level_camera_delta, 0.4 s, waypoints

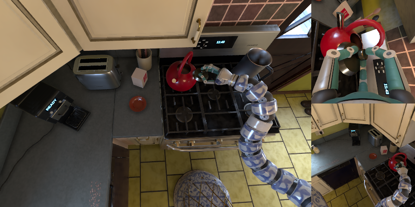R 271 622 461, -77 29 56, 39 -49 78, 25, tips 0 -23 146, 13 7 143, -21 12 146. Camera 1775, 1 92 38, 100 -1 0

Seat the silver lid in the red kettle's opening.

R460512534501499501485t500508497i500499500m508491496
